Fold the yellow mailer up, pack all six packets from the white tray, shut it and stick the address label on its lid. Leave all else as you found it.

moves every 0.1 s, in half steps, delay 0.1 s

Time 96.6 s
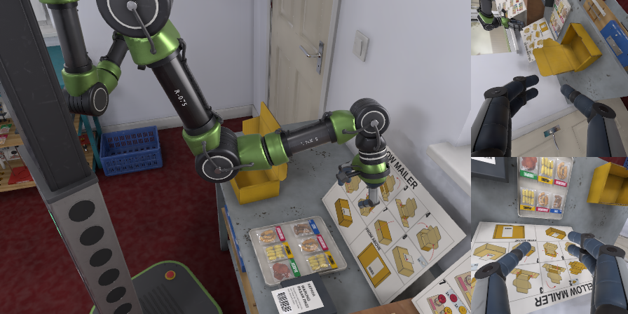C539 R568675429493593536466464587064t500459645i512540646m488540647e479635421 L445652557580542457471590533034t500526645i512475647m488475647e385637495

R397606516519594515500
R398604520513594518500
R396600525506596519500
R398598529499596520500
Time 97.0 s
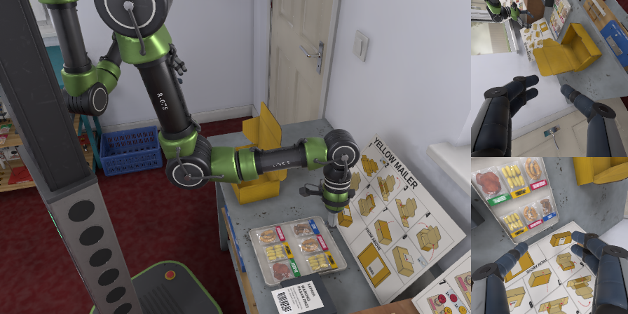C539 R553692432506589545514454588067t500457645i512542646m488542647e464637420 L445652557580542457471590533034t500526645i512475647m488475647e385637495

R399594533493596522500
R401590536486596523500
R407586539481596524500
R411586544474596525500
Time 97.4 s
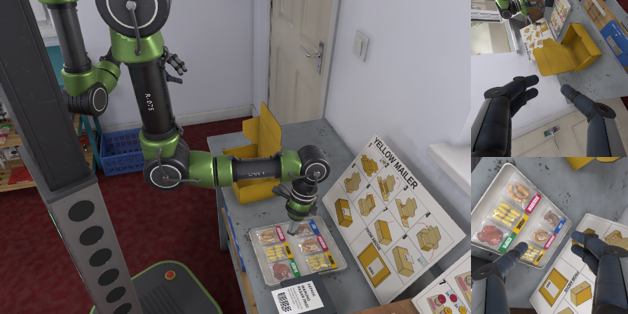C539 R538707437517592536561462570067t500457645i512542646m488542647e453637420 L445652557580542457471590533034t500526645i512475647m488475647e385637495

R415584546467594526500
R422580545463588527500
R443558532470564521500
hold
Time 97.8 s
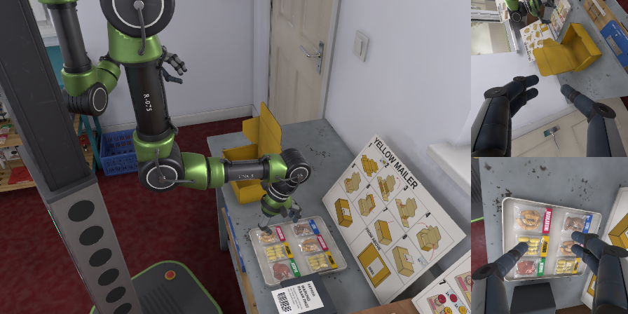C539 R525720444516598511591481536067t500457645i512542646m488542647e454637419 L445652557580542457471590533034t500526645i512475647m488475647e385637495

hold
hold
hold
hold
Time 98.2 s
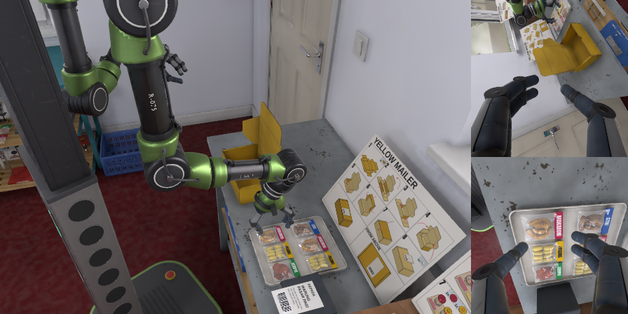C539 R523723445514599504595486527067t500457645i512542646m488542647e455637420 L445652557580542457471590533034t500526645i512475647m488475647e385637495

R492522509498504513500
R485544519496508522500
R487556519492508531500
R492554512492506534500
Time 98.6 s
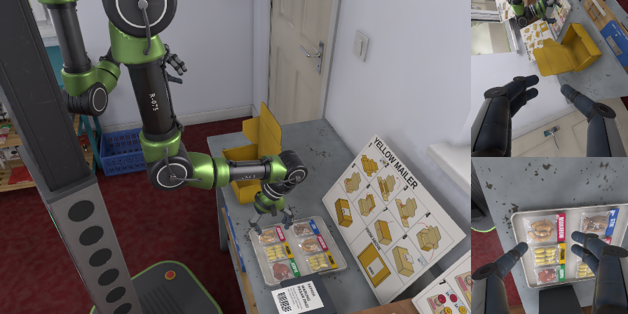C539 R521727446507600502597493525067t500457645i512542646m488542647e461637422 L445652557580542457471590533034t500526645i512475647m488475647e385637495

R498544504
R498534501498502513500
R497524500500500500500
R496514498
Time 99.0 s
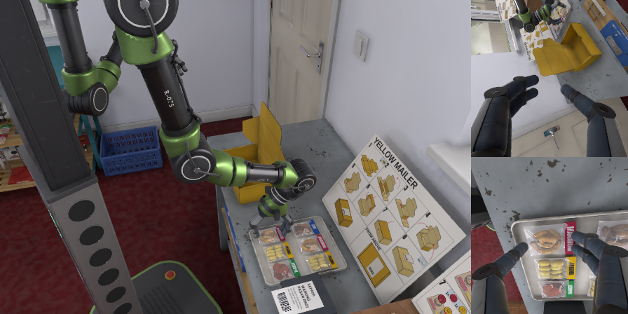C539 R521734448495600499597505523067t500457645i512542646m488542647e470636425 L445652557580542457471590533034t500526645i512475647m488475647e385637495

hold
hold
hold
R499504498i500499501
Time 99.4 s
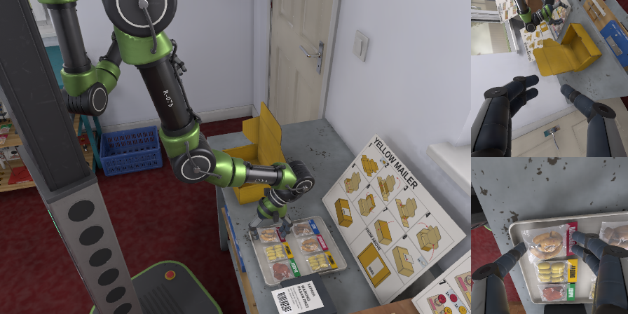C539 R520735448497600499597503523068t500457645i512543646m488542646e469636425 L445652557580542457471590533034t500526645i512475647m488475647e385637495

hold
hold
R502504499500500500500t500504500i500496500m500496500
R506506500502500499500t500512500i500488500m500488500
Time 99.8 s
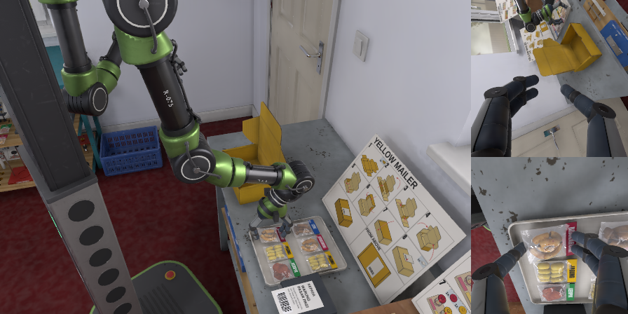C539 R521735448498600499597502523067t500457645i512542646m488541646e469636425 L445652557580542457471590533034t500526645i512475647m488475647e385637495

R508506501500500497500t500512500i500488500
R508506501500500497500t500499500i500488500m500488500
R508506501i500488500m500488500
R508506501i500488500m500488500
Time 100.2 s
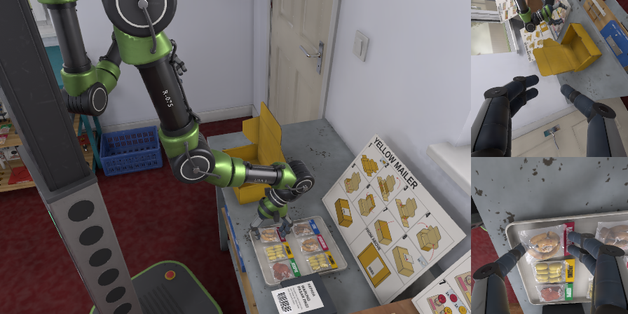C539 R522735448500600500597500523061t500455646i512534647m488533646e469636425 L445652557580542457471590533034t500526645i512475647m488475647e385637495

R508506501t500501500i500488500m500488500
R507506499t500506500i500498500m500499500
R507508499t500514499i500496498m500496498
R506504500500500500500t500522498i500492497m500492497
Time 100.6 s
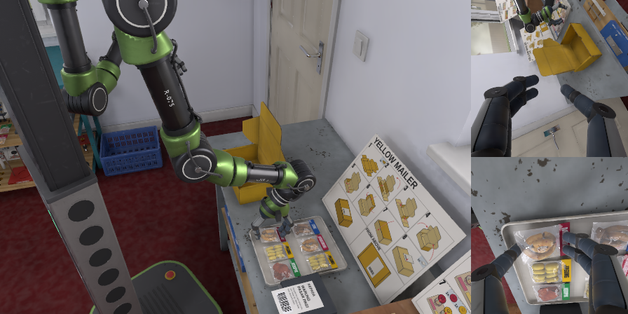C539 R523735448500600500597500523060t500452645i512529646m488529646e470636426 L445652557580542457471590533034t500526645i512475647m488475647e385637495

R502490499504500489500t500522498i500490498
R495472497507500475500t500520498i500489498m500490498
R493456495510500460500t500517497i500488498m500487498
R497444497512500447500i500486497m500485497
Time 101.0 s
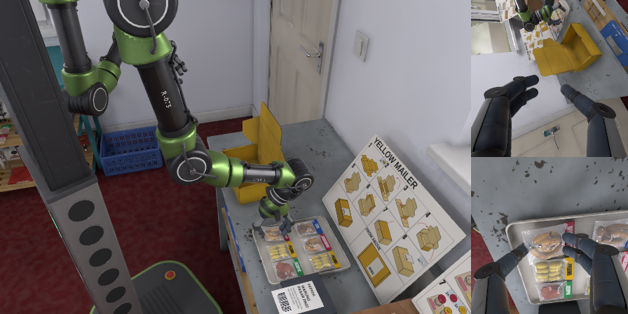C539 R524732448510599503597490523043t500465644i512525645m488526645e462637423 L445652557580542457471590533034t500526645i512475647m488475647e385637495

R506442500512500444500t500513498i500486497m500484497
R510448502512500447500t500512498i500488497m500486497
R511464504509500462500t500510499i500490499m500490499
Rt500509499i500492499m500492499
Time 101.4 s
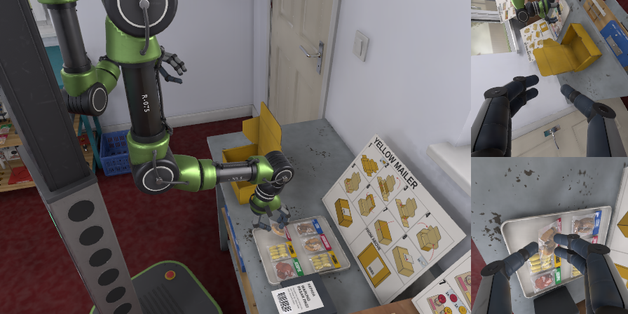C539 R525724449536593509590463522019t500477643i512513643m488513643e446637416 L445651557580542457471590533034t500526645i512475647m488475647e385637495

R506490500t500508499i500493500m500492499
Ri500493499m500491498
R500498497500500497500t500504500i500496500m500495499
Rt500502500i500498500m500497499
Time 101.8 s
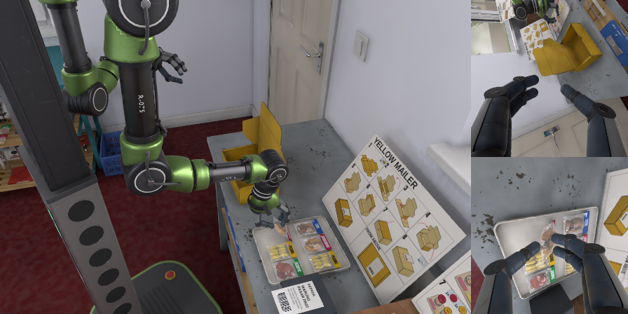C539 R526723449540591510589459521017t500477644i512511645m488512645e444637415 L445652557580542457471590533034t500526645i512475647m488475647e385637495

Rt500501501i500500501m500498500
Rt500500501i500501500m500499500
Rm500498499
R496502498t500506498i500497499m500494498
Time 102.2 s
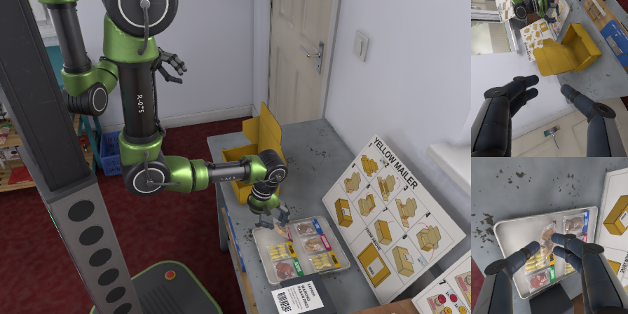C539 R526723449541591510588458521019t500476645i512511645m488512646e444636415 L445652557580542457471590533034t500526645i512475647m488475647e385637495

R490504498t500512496i500492497m500490496
R487504498t500513495m500490496
R487504498t500512496i500491497m500491497
R489502496t500508497i500494498m500494499
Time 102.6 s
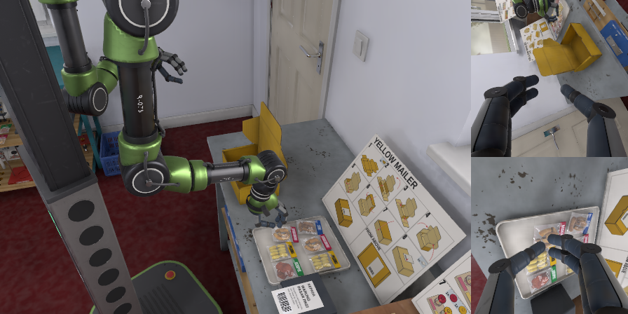C539 R525724449541591510588458521000t500488641i512504643m488503642e443636415 L445652557580542457471590533034t500526645i512475647m488475647e385637495

R489500496t500494505i500505504m500506505
R489484499t500495505i500504505m500504505
R489472502i500503504m500503504
R491472502t500502501i500498501m500499501
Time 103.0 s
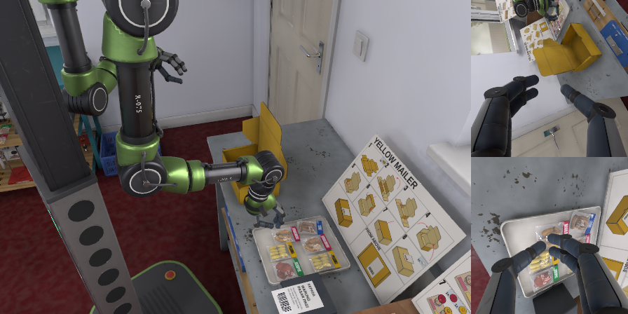C539 R523722449541591510588458521004t500485645i512506647m488506647e442636414 L445652557580542457471590533034t500526645i512475647m488475647e385637495

Rt500504500
Rt500504500
Rt500504500
Rt500504500
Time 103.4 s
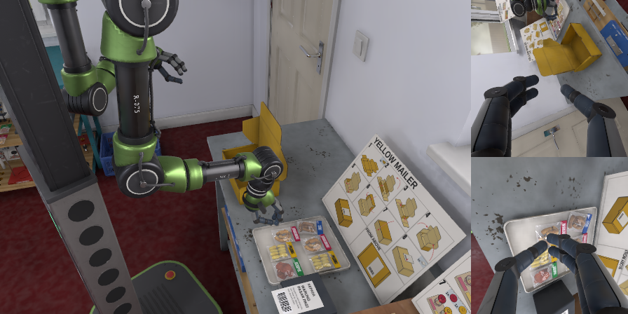C539 R523720449541591510588458521000t500489645i512504646m488504647e441636413 L445652557580542457471590533034t500526645i512475647m488475647e385637495

R494482508t500504500
R484454525t500504500
R481440530t500503499i500497499m500496499
R483452523t500509495i500492496m500491496
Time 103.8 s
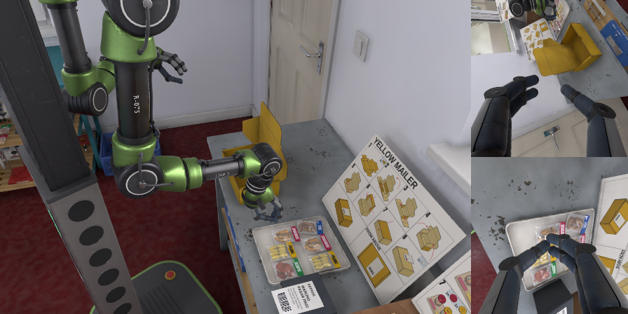C539 R521715451541591510588458521000t500493645i512504646m488504646e440636412 L445652557580542457471590533034t500526645i512475647m488475647e385637495

Rt500514492i500488494m500487494
Rt500511495i500491496m500491496
Rt500503499i500497499m500497499
Rt500499501i500500501m500501500
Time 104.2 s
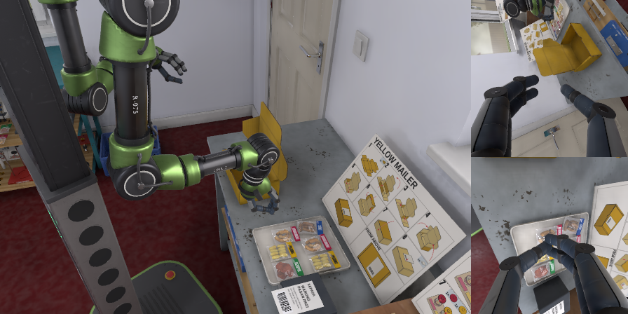C539 R520712453541591510588458521000t500495644i512502646m488502646e439635411 L445652557580542457471590533034t500526645i512475647m488475647e385637495

hold
R511514491497500508500t500496501i500504501m500504501
R531538475493500522500t500483502i500518502m500518502
R559556461489500536500t500468502i500528502m500533502
R586562456488500547500t500471501i500531501m500536500
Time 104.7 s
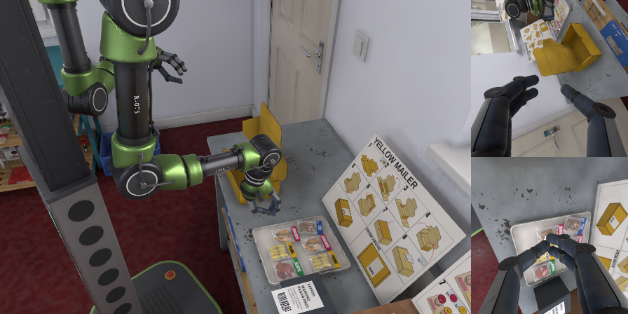C539 R522715451535593508591464522008t500485646i512511647m488511647e446637415 L445652557580542457471590533034t500526645i512475647m488475647e385637495

R586548462491500545500t500476499i500525499m500526499
R563526474i500518498m500514498
hold
Ri500505499
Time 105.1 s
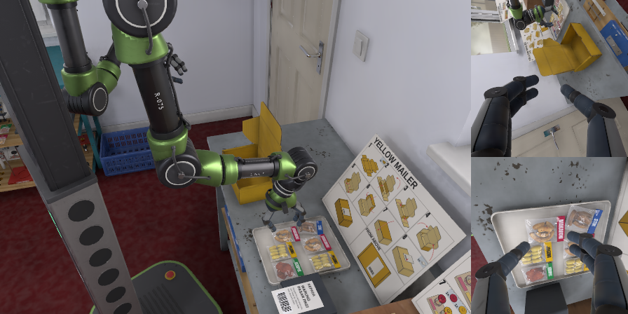C539 R534723446515599504596485523066t500457646i512540647m488541647e465637423 L446652558580542457470590533034t500526645i512475647m488475647e385637495

R497498497
hold
hold
R491524508498508510500
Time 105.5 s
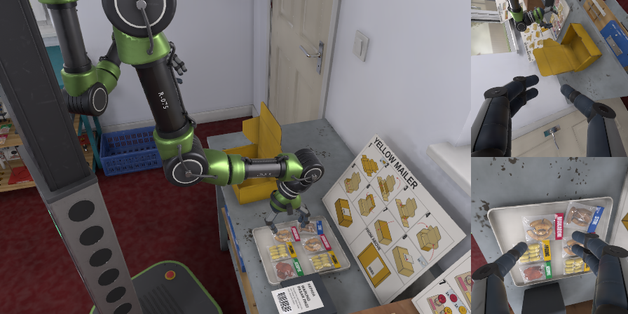C539 R534723445514599503596486523069t500456646i512543647m488543646e466637423 L445651557580542457471590533034t500526645i512475647m488475647e384637495

R484546512496514517500
R481560512496514520500
R487558506498508515500
R494546502
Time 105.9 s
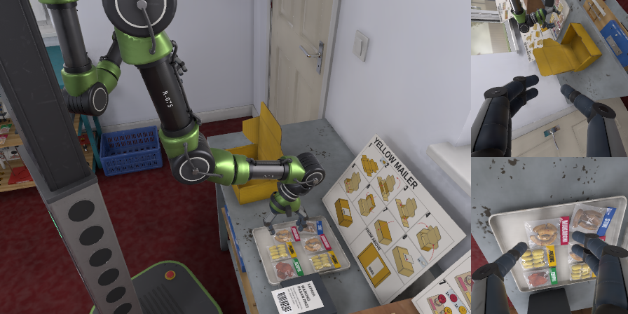C539 R532729447507600501598493518070t500456646i512543647m488543646e472636425 L445652557580542457471590533034t500526645i512475647m488475647e385637495

R497532500
R497520500
R499512498
hold
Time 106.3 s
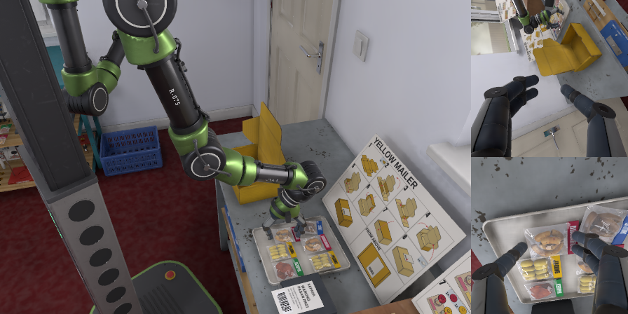C539 R532735447504600501598496517070t500456646i512543647m488543646e476635427 L445652557580542457471590533034t500526645i512475647m488475647e385637495

hold
hold
hold
R503500500500500503500t500508500i500492500m500491500
R508498501500500506500t500512500i500488500m500488500
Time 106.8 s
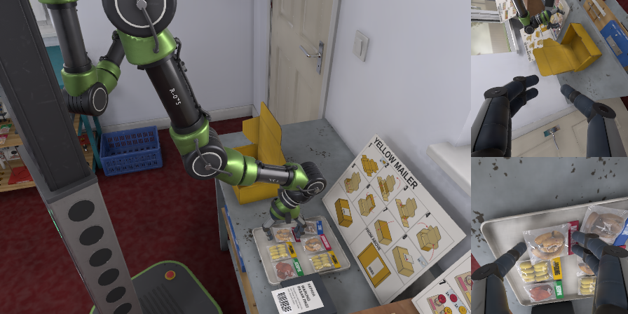C539 R532735447504600501598496517070t500455646i512543646m488543646e476635427 L445652557580542457471590533034t500526645i512475647m488475647e385637495

R511498501t500512500i500488500m500488500
R511498501t500504500i500488500m500488500
R511500501t500499500i500488500m500488500
R511502501i500488500m500488500
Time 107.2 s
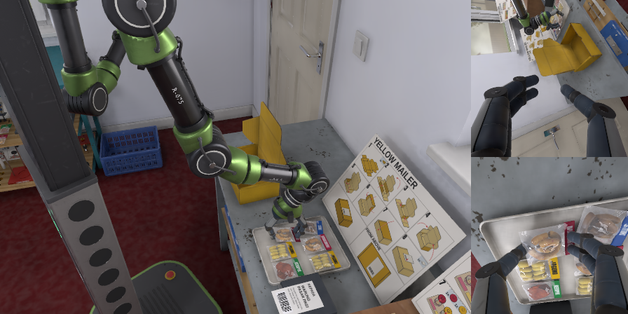C539 R533734448502600500598498517056t500460646i512533647m488534647e480634428 L445652557580542457471590533034t500526645i512475647m488475647e385637495

R511502501t500504499i500499499m500499499
R511504501t500513498i500496498m500496498
R511504501t500521497i500493498m500493498
R513502499t500521497i500490498m500490498
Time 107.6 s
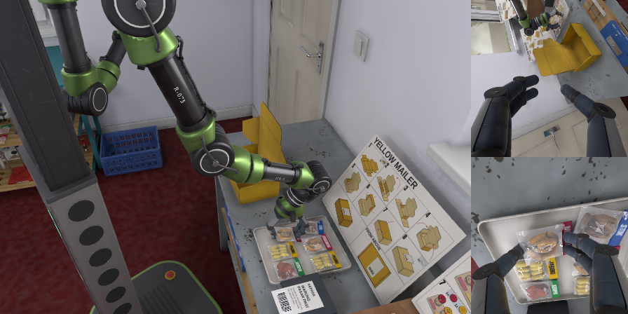C539 R535734448502600500598498517053t500459645i512530646m488530646e482634428 L445652557580542457471590533034t500526645i512475647m488475647e385637495

R511502501t500519497i500489498m500489498
R511504501i500488498m500488498
R511504501
R511504501
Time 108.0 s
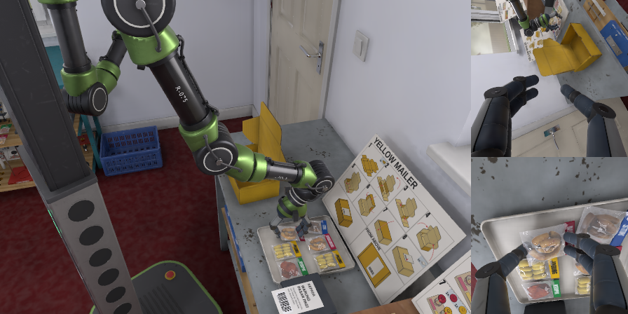C539 R537734448502600500598498517049t500464645i512529646m488530646e484633429 L445652557580542457471590533034t500526645i512475647m488475647e385637495

hold
hold
hold
R500504497
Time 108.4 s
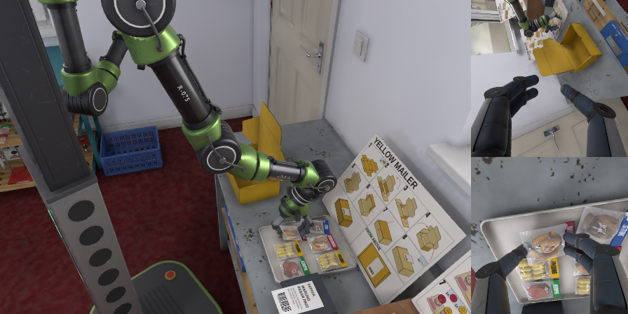C539 R538734449502600500598498517048t500464645i512529646m488529646e485633429 L445652557580542457471590533034t500526645i512475647m488475647e385637495

hold
hold
R489504496
R478504493
R468504491
